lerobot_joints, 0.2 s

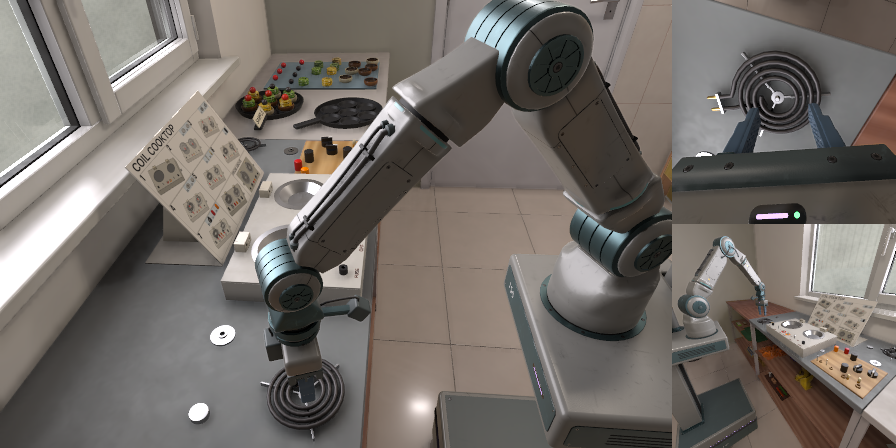R joints -23 34 -1 103 -4 44 6, 537 180 75, 1 -5 -100, -32 95 -5, 55. Torso joints 483. Base. Camera 422 572 668, 11 -79 -60, -99 -10 -4
{"j1.pos": -22.8, "j2.pos": 34.1, "j3.pos": -1.0, "j4.pos": 102.6, "j5.pos": -3.6, "j6.pos": 43.9, "j7.pos": 6.1, "grip.pos": 50, "t1.pos": 483.1, "forward.pos": 0.0, "left.pos": 0.0, "turn_left.pos": 0.0}

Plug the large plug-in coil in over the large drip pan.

{"j1.pos": -22.7, "j2.pos": 36.6, "j3.pos": 1.0, "j4.pos": 102.1, "j5.pos": -1.3, "j6.pos": 41.4, "j7.pos": 6.0, "grip.pos": 50, "t1.pos": 483.2, "forward.pos": 0.1, "left.pos": 0.0, "turn_left.pos": 0.0}
